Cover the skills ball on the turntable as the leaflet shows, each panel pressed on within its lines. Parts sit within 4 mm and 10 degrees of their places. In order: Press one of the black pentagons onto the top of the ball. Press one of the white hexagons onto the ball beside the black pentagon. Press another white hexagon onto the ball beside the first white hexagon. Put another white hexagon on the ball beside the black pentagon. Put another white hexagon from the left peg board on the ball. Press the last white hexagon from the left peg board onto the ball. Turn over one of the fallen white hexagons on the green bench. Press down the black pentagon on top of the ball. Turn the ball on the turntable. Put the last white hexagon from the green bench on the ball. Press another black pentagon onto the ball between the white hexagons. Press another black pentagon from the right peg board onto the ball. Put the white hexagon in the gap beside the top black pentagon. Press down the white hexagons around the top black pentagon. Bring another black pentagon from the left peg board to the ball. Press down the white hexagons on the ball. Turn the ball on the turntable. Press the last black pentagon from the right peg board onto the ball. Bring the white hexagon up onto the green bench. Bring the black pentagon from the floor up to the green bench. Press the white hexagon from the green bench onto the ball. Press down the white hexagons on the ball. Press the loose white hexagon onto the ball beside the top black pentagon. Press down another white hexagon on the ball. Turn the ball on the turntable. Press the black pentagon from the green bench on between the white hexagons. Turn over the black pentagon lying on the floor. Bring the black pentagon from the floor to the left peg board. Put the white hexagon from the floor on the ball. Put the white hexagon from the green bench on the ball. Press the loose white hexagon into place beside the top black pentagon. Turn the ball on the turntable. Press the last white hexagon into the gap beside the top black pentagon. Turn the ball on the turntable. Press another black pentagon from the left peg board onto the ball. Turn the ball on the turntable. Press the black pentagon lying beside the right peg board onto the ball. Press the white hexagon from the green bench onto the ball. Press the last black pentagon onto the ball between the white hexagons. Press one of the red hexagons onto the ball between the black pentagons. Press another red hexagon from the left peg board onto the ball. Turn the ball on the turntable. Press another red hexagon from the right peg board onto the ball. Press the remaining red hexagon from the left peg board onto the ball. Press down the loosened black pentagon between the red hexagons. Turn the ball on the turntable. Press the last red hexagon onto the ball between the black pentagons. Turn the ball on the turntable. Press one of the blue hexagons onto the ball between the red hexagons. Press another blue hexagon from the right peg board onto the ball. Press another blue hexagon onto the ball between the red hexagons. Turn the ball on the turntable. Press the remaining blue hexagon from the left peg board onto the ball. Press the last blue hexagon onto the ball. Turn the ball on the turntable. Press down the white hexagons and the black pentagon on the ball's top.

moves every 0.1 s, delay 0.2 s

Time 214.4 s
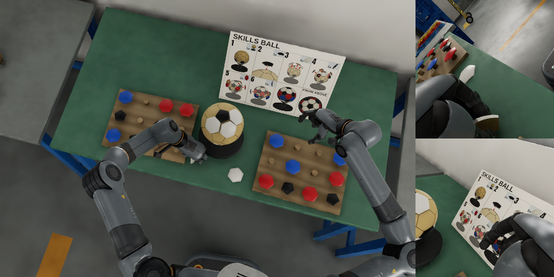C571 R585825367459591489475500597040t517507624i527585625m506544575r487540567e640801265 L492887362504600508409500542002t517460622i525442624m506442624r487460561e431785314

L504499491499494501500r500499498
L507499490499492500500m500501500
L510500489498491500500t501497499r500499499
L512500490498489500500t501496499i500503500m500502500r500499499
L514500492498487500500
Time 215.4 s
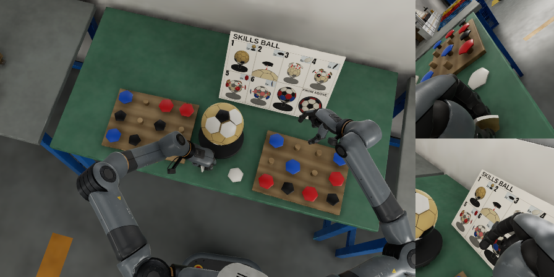C571 R585825367459591489475500597040t517507624i527585625m506544575r487540567e640801265 L501886353500600502401500510000t517460622i524443624m506444624r486457557e428781313

L504500499t500499500r500501503
L501500499500499500500t500499500m500501500r500501503
Lt500501500m500499500r500501503
Li500501500r500501503
L499500500500500496500i500499500r500500503
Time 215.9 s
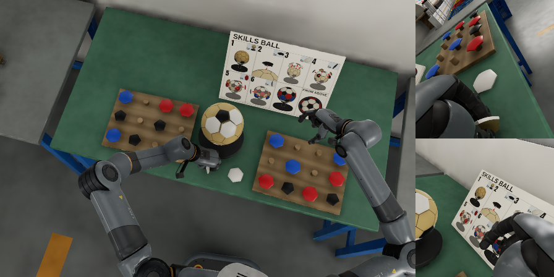C571 R585825367459591489475500597040t517507624i527585625m506544575r487540567e640801265 L505886352500600500400500499001t517461623i524443624m506444624r487458559e430780313

L498500500500500490500i500499500r500500503
L497499500500500486500t500501500
L496499500500500483500
L496499500500500482500i500501500m500501500
L496501500500500482500t500502500i500500501m500500501r500501503
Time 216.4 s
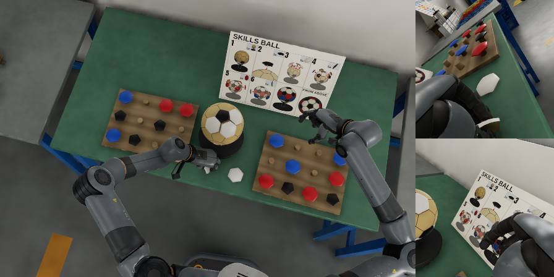C571 R586825367459591489475500597040t517507624i527585625m506544575r487540567e640801265 L505886352512599500401512499003t517462623i524442624m506442624r487459564e423787310

L498501500501500486500i500500501
L499501500t500501501i500499500m500499500r500500502
Li500500499
hold
hold
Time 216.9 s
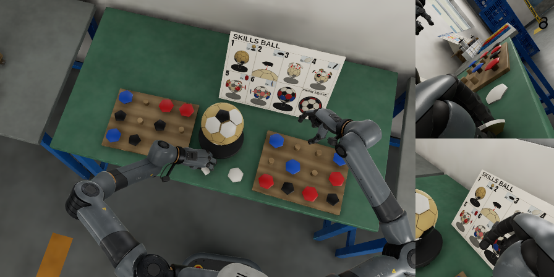C571 R585825367459591489475500597040t517507624i527585625m506544575r487540567e640801265 L504886352537593501407537499005t517464623i524442625m506442625r487460567e415799303

hold
Lt500503500i500497500m500498500
L499500499
L498499500m500498500
L497498500t500504500i500496500m500496500
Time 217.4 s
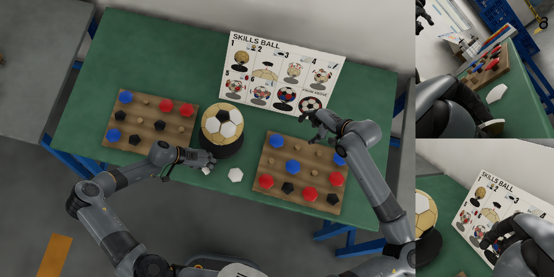C571 R585825367459591489475500597040t517507624i527585625m506544575r487540567e640801265 L504886352537593501407537499006t517464624i525442624m506442624r487460567e415799303

L497498500t500502500i500498500m500498500
L498499499t500506500i500495500m500494500
L498499500t500502499i500498500m500498500
L497499500t500506500i501494500m500494500
L497499500t500502500i500498500m500498500
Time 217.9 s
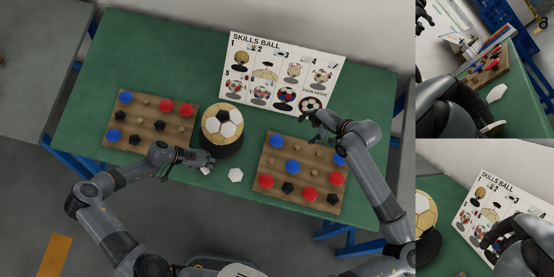C571 R585825367459591489475500597040t517507624i527585625m506544575r487540567e640801265 L503885352537593501407537499016t517469624i525437624m506437624r487460567e415798302

L498498500t500507500i501493500m500493500
L497498500t500502500i500498500m500498500
L497499500t500507500i501493500m500493500
L497499500t500502500i500498500m500498500
L497499500t500507500i501493500m500493500
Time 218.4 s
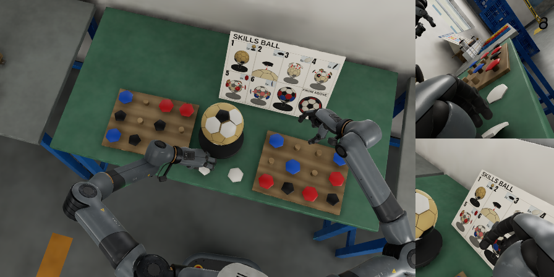C571 R585825367459591489475500597040t517507624i527585625m506544575r487540567e640801265 L502885352537593501407537499030t516476624i526430624m506430624r487460567e414797302

L497499500t500502500i500499500m500499500
L498499499t500507500i501494500m500494500
L498498499t500502500i500499500m500499500
L497498500t500507500i501493500m500493500
L497499500t500502500i500499500m500498500
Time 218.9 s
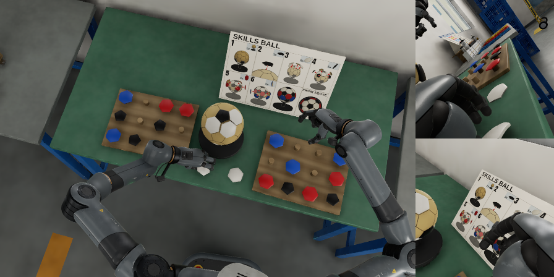C571 R585825367459591489475500597040t517507624i527585625m506544575r487540567e640801265 L500884352537593501407537499041t516482624i526424624m506424625r487460567e413797301

L497499500t500507500i501494500m500493500
L497498500t501502500i500499500m500499500
L497498500t501507500i501493500m500494500
L498499500t500502500i500498500m500499500
L498499500t500507500i501493500m500493500
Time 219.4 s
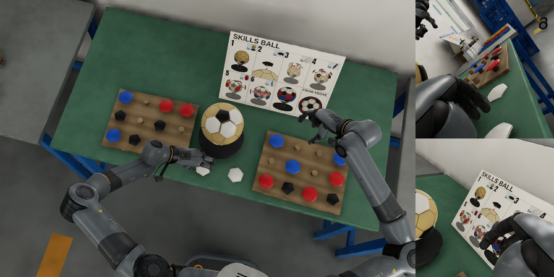C571 R585825367459591489475500597040t517507624i527585625m506544575r487540567e640801265 L499883352537593501407537499055t516489624i527418624m506417625r487460567e412796300

L497498500t500507500i501493500m500493500
L497495500
L497491500
L498485500
L499479499
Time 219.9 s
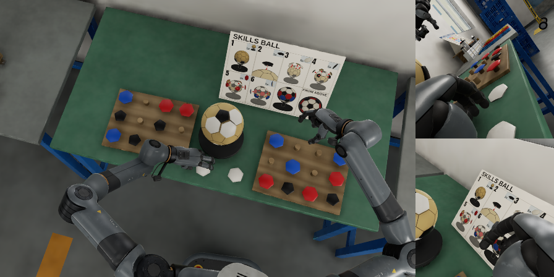C571 R585825367459591489475500597040t517507624i527585625m506544575r487540567e640801265 L497882352537593501407537499071t517497624i528409625m506409625r487460567e412795300

L500475499
L500475500
L500484500
hold
hold
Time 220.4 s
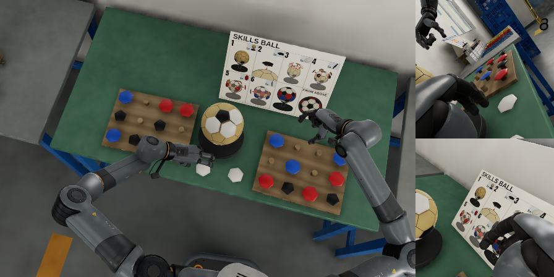C571 R585825367459591489475500597040t517507624i527585625m506544575r487540567e640801265 L496871352537593501407537499073t517498624i528408625m506408625r487460567e409788297

hold
hold
Lt500504500i500496501m500513497
Lt500509499i501491500m500534483
Lt500512498i501489499m500542464
Lt500511498i501491498m500533455
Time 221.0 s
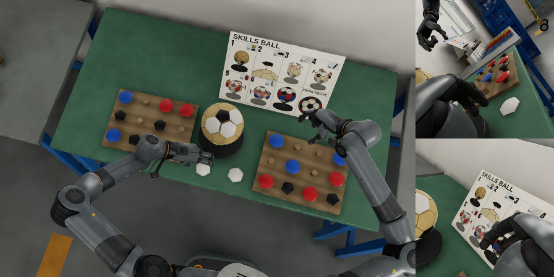C571 R585825367459591489475500597040t517507624i527585625m506544575r487540567e640801265 L497869352537593501407537499073t517501624i528405625m506416623r487460567e409788297

Lm500515468
Li500498500
Lm500501496
hold
hold
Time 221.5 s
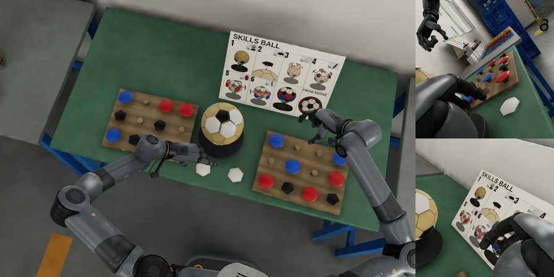C571 R585825367459591489475500597040t517507624i527585625m506544575r487540567e640801265 L496870352537593501407537499071t517513622i529394623m506456576r487460567e409788297

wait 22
L500500500499498499500t500492502i500501501
L500500500498495499500t500486502i499507501
L500500499497491499500t500482501i499512501
L499501498496487499500t500487500i499510500
L499501498495483498500t500489500i499507499
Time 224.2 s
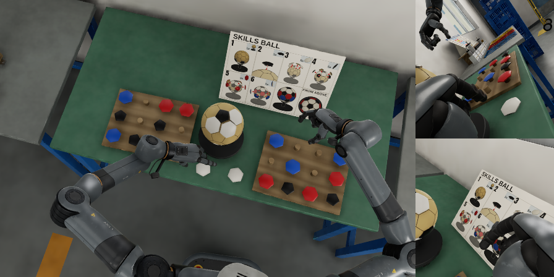C571 R585825367459591489475500597040t517507624i527585625m506544575r487540567e640801265 L497870352538593501408538496063t517507623i529398625m506456575r487460567e409788296

L500501499494479497500t500488500i499507499
L500501499493476497500i499511500
L499502498492475498500i499511500
L498503497493477498500i499512500
L499503496494480498500i500505500
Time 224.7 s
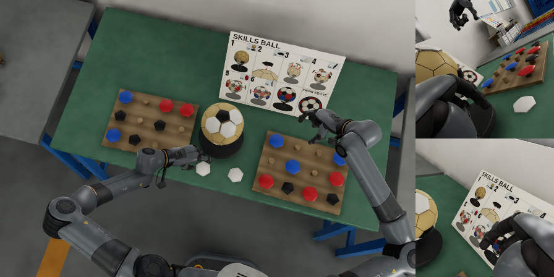C571 R585825367459591489475500597040t517507624i527585625m506544575r487540567e640801265 L496870351541591504417539460034t517486623i527414625m506456575r487460567e403790288

L499503497494481499500i500505500
L499503498494480499500t500498500
L499503498494477498500t500499500i500504499m500500499
L499504498493474497500t499500500i500501500e504548469
L498504498492472497500t500499500e509544474
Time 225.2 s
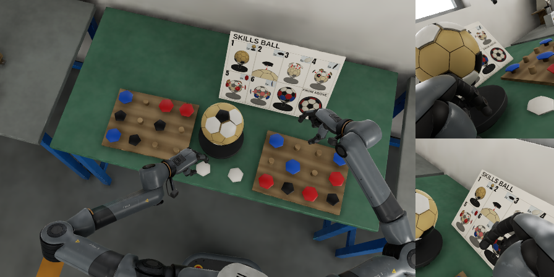C571 R585825367459591489475500597040t517507624i527585625m506544575r487540567e640801265 L496872350541591507441533426026t517483623i526425625m506456575r487460567e397808273

L499504498492472498500
L500505498493473498500
L501505499493473497500
L501505499492473497500e523535493
L502506498492473497500e525531499
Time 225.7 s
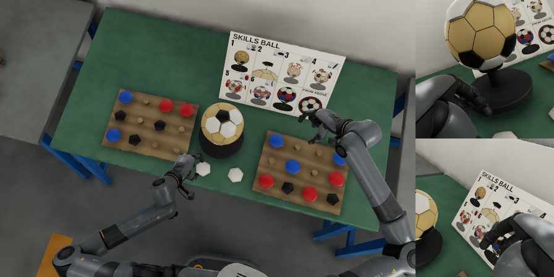C571 R585825367459591489475500597040t517507624i527585625m506544575r487540567e640801265 L494874349540590514487521403024t517482623i526426625m506456574r487460567e402831260

L503506499492473498500
L503506500491473498500
L503505500492475498500
L504505500493478498500
L504505501495482498500
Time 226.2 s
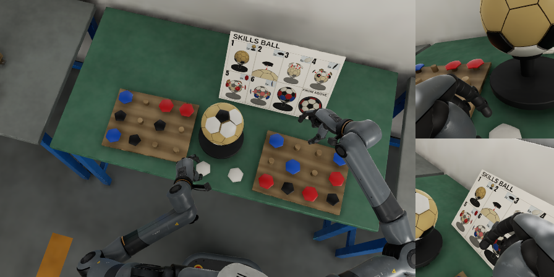C571 R585825367459591489475500597040t517507624i527585625m506544575r487540567e640801265 L494878348537591519538504407024t517482623i526426625m506456574r487460567e416848258

L504504501496485499500e520510509
L503504501497489499500
L503504502498494500500
L502503501499497500500
hold
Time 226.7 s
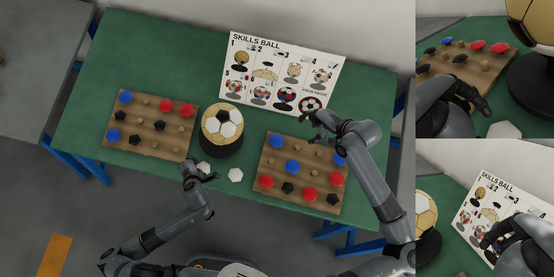C571 R585825367459591489475500597040t517507624i527585625m506544575r487540567e640801265 L495880348533592521565494424024t517482623i526426625m506456574r487460567e428856261

hold
L503503502501500500500
L506507504502499499500
L506508505502499498500
L505508505502499499500
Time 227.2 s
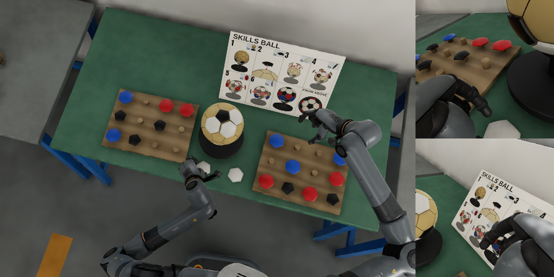C571 R585825367459591489475500597040t517507624i527585625m506544575r487540567e640801265 L496882349533592522567493426024t517482623i526426625m506456574r487460567e430857262

L503507502
L501505500
L500503500
hold
hold
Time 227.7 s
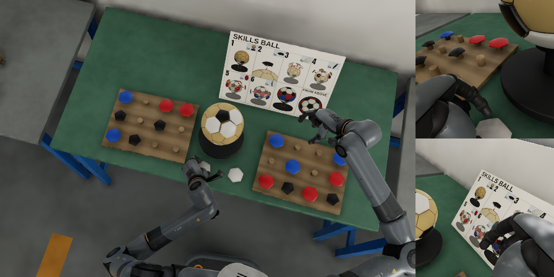C571 R585825367459591489475500597040t517507624i527585625m506544575r487540567e640801265 L499886351534591524568494427024t517482623i526426625m506456574r487460567e432858262

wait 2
L500501500
L500502500
hold
L500502500
hold
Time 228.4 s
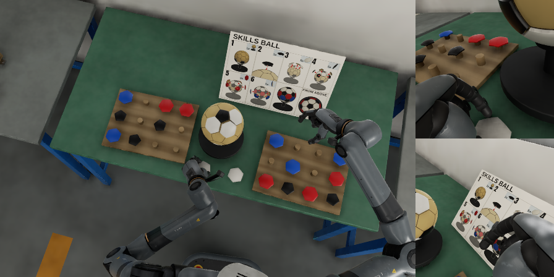C571 R585825367459591489475500597040t517507624i527585625m506544575r487540567e640801265 L499887351534591524568494427024t517482623i526426625m506456574r487460567e432858262

L500502500
hold
L500502499
L500502499
L500502500
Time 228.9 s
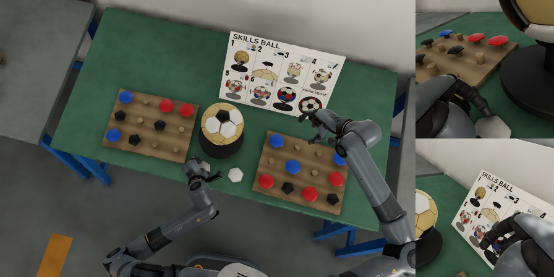C571 R585825367459591489475500597040t517507624i527585625m506544575r487540567e640801265 L499887351534591524568494427024t517482623i526426625m506456574r487460567e432858262

L500502500
L500500500
hold
Li500499500
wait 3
L499501500
L499503500t500497500i500503500
hold
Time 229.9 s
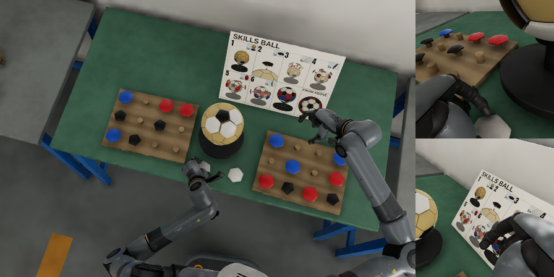C571 R585825367459591489475500597040t517507624i527585625m506544575r487540567e640801265 L499888351534591524568494427024t517482623i526425625m506456574r487460567e432858261

L500502500t500490499i499510498m500500498r500500498
Lt501482497i499517496m500500497r500500497
Lt501480496i498519495m500500497
Lm500500497r500500497
Lm500500497r500500497
L499502500500500500500m500500497
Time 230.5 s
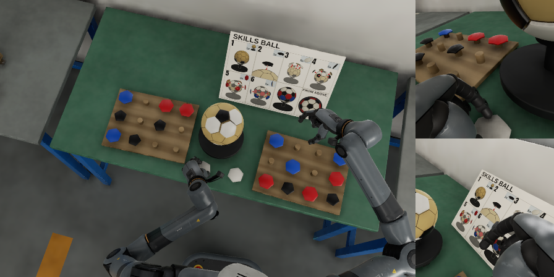C571 R585825367459591489475500597040t517507624i527585625m506544575r487540567e640801265 L499888351534591525568494427020t517479623i526429625m506456571r487460564e432858261

Lt501483496i499517495m500500497r500500497
Rt500504500i500496500
R497502499500501500500t500509500i499494500 L500501500t501485497i499515496m500500497r500500497
R495506497t500510500 L500498500m500500497r500499497
R491510495499503500500t500503500i500495500 L499493500
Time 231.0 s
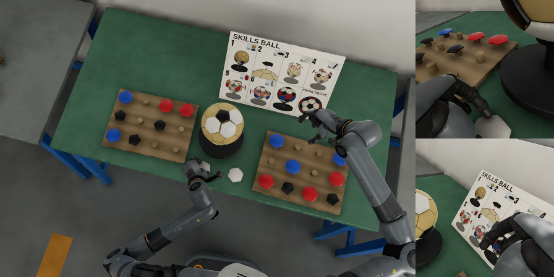C571 R585825367459591490475500597038t517509623i527583625m506544575r487540567e640801265 L499888351534591525568494427020t517479623i526429625m506456567r487459560e432858261

R488513493499504500500t500501500i500495500 L499487500t501488498i499512497m500499498
R484518491499504500500t500501500i500495500 L499478501t502494499i500507499r500499499
R480521489499505500500t500502500 L499469502500500499500t502496499i500505499r500499500
R477525488499505500500t500501500 L497460504499502498500i500504499m500500501e499496513
R476527487499505500500t500507499i499493499m500500498r500500498 L494453506499503497500m500500502r500500502e497494516
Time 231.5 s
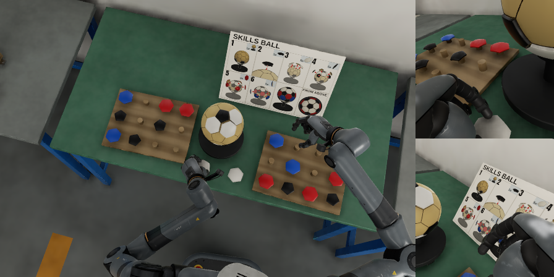C571 R579832363458590491482502598027t517516624i526575625m506544575r487540567e641803262 L498880351534591524568494427020t516479623i526429625m506455564r487458557e432858262

R475528487499504500500t500501500i500499500m500501500r500500499 L490447511498504495500t501494499i500505499e498493518
R474528487499504500500t500507499i499494499m500500499r500500499 L486444515498506493500t501493499i500506499r500500501e499492521
R475529488499504500500t500498501i500504501m500500501r500500501 L483444519498508492500i500507499m500500499r500500499e499491524
R475529488499504500500t500498500 L480446524497508491500e501489527
R475529488499504500500 L477449529497509490500m500500498r500499498e503486529
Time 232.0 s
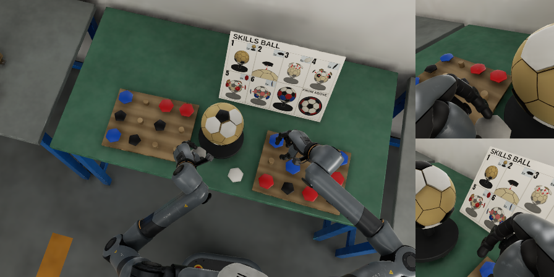C571 R565847356458590492490504599019t517521623i526570624m506544574r487540566e640809260 L493853357545587519561486422020t517479623i526429625m506455566r487458558e432855271

R475529488499504500500 L475453533497509489500e503483531
R475530489499504500500 L475458538497510488500
R475530490499504500500 L477464543497512486500
R475530490499504500500 L487477547496514483500t501492499i499508498
R476529491499504500500 L501490546495516481500t501490499i499509498
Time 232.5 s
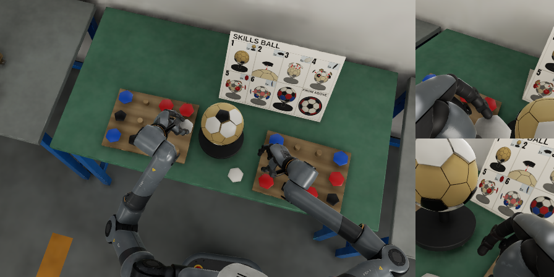C571 R551863350457590494498506600025t517518623i526574625m506544575r487540566e636821261 L481826374564576503540470414020t517479623i526429625m506455564r486457556e433846288

R478527492499504500500 L519505533496514483500t501489498i499511497
R481525494499504500500 L533515518497510487500t501488498i499512497
R485520495500503500500 L535517506498506492500
R489516496500502500500 L530514500499503496500t502489498i499510497
R492511498 L522511498500501498500t502492498i499508498
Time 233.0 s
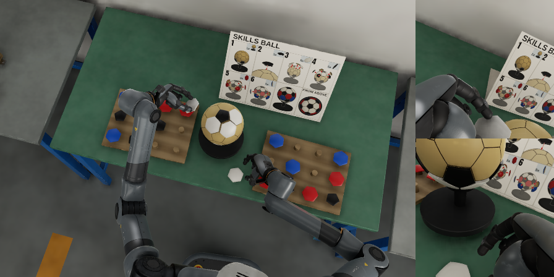C571 R539878346457590495505508600025t517518623i526574625m506544575r487540566e627835262 L490824391582554479506455411020t515479624i526429625m506455564r486457556e442838302

R494507500500501500500 L514508498t502496499i500504499
L507504499t502497499i500503499m500500502r500501502
R499501499 Lt502495499i500504499
Lt501493499i499506499
L500500499m500500499
